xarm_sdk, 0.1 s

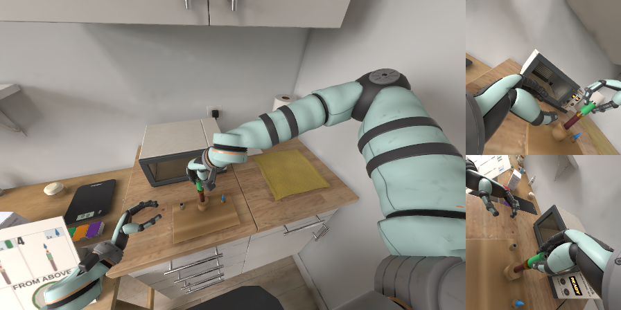R 433 -28 291, 1 3 -100, 77 64 3, 12, tips 12 28 105, 19 52 104, 3 52 103. L 402 110 249, 26 -96 -7, -97 -26 0, 33, tips 13 -16 104, 18 -62 106, 4 -62 105. Base. Camera 114 -26 673, 71 -24 -66, -30 -95 2
right.set_servo_cartesian([433.0, -27.8, 291.5, 178.4, -1.0, 129.9])
right.set_gripper_position(126)
right.move_thumb(12.4, 27.8, 105.1)
right.move_index(18.6, 52.2, 104.5)
right.move_middle(3.2, 52.5, 102.9)
left.set_servo_cartesian([401.5, 109.7, 248.6, 179.5, -86.2, -74.5])
left.set_gripper_position(348)
left.move_thumb(12.7, -16.3, 104.3)
left.move_index(17.9, -61.8, 105.6)
left.move_middle(3.5, -61.9, 105.3)
base.move(0.0, 0.0, 0.0)

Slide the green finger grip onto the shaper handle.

right.set_servo_cartesian([433.0, -27.9, 284.7, 178.4, -1.0, 129.9])
right.set_gripper_position(0)
right.move_thumb(12.7, 37.3, 103.0)
right.move_index(18.1, 48.6, 103.4)
right.move_middle(4.0, 48.2, 101.8)
left.set_servo_cartesian([401.3, 109.8, 248.7, 179.9, -86.3, -74.9])
left.set_gripper_position(349)
left.move_thumb(12.7, -16.2, 104.3)
left.move_index(18.0, -61.6, 105.7)
left.move_middle(3.5, -61.6, 105.5)
